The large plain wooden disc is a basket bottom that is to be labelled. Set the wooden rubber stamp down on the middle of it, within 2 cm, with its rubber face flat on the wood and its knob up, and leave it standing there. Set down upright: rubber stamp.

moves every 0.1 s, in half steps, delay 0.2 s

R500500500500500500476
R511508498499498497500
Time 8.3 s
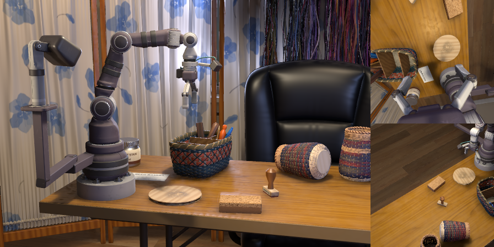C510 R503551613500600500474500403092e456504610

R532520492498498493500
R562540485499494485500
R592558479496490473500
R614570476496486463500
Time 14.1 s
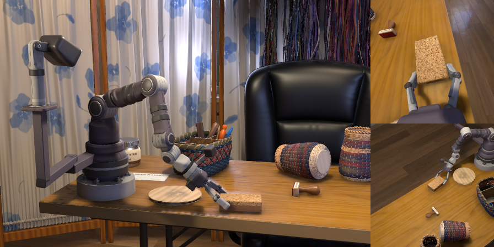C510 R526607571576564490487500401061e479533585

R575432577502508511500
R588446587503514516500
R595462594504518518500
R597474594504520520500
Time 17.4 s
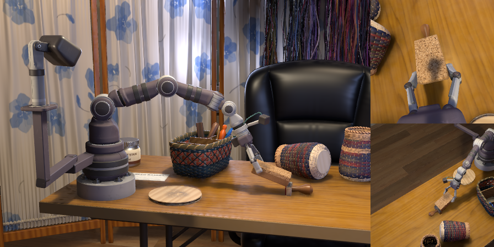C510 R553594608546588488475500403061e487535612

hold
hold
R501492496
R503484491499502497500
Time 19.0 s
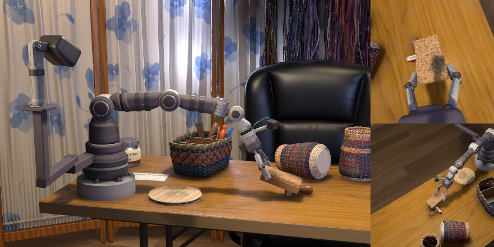C510 R558596596547587486472500404061e489545607

R472492507504500514500
R465492509504500518500
R461490510504500520500
R456488512506500521500
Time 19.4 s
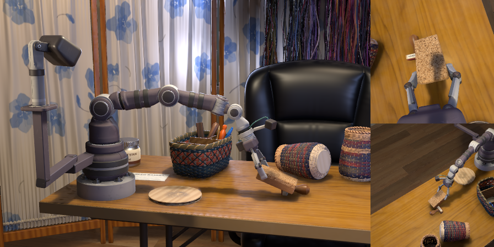C510 R555595597543589488472500404061e489542607

R453488514507498523500
R451486513509500524500
R449486514508500526500
R447486513507500523500
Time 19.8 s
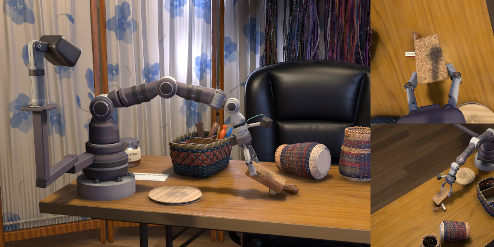C510 R548593599532594491472500404061e487536607

R452490511
R461496510501500509500
R475498506
R486500504
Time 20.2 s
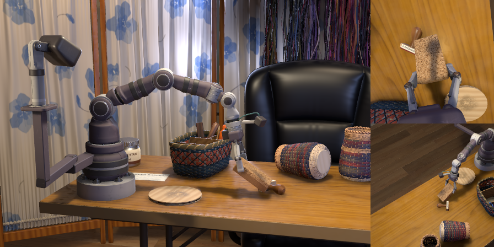C510 R540591601521598494472500404061e485530606

hold
hold
hold
hold
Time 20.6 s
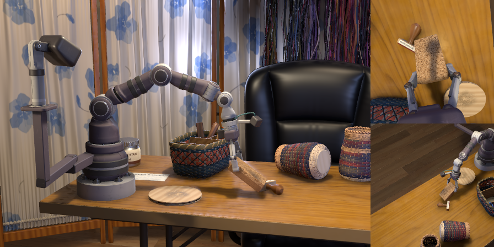C510 R537591602520598494472500404061e484527607

R494496481500498494500
R488492462498496487500
R480492440494494475500
R476496428491492465500
R473504425491490457500
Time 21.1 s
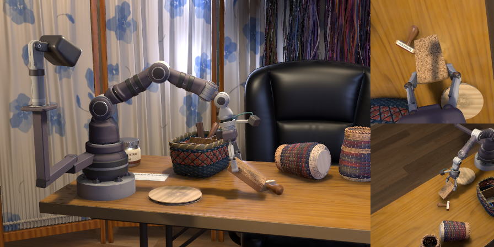C510 R536591598524597494473501404061e482525605

R471510429490488454500
R474518434490488454500
R475524437490488454500
R476538435490488454500
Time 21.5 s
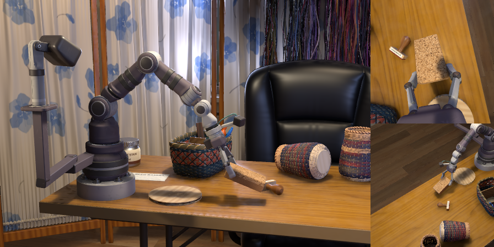C510 R532592586547588491480501402061e476518600

R476552435492490455500
R480560442493494466500
R484560454
R491552471
